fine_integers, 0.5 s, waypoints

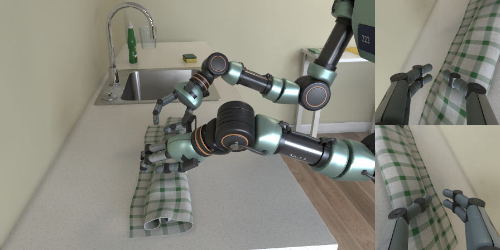R 654 -116 69, 69 42 -59, 73 -37 58, 21, tips 0 -20 145, 12 18 146, -12 18 146. L 669 113 68, 68 -44 -59, -73 -35 -58, 20, tips 0 19 146, 12 -18 147, -12 -18 147. Base. Camera 618 749 453, -4 -91 -41, -100 5 -2
65359,-11638,6884,21107,16951,13621,2068,0,-1967,14527,1152,1813,14628,-1152,1810,14650,66884,11332,6784,-20971,17221,-13690,2003,0,1929,14567,1152,-1803,14665,-1151,-1765,14686,0,0,0

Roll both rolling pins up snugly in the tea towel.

65066,-11701,5829,21693,16577,14493,2076,0,-1987,14536,1152,1867,14635,-1151,1844,14710,65974,11425,5879,-21624,16838,-14518,2022,0,1985,14542,1151,-1845,14698,-1152,-1823,14715,13,6,0
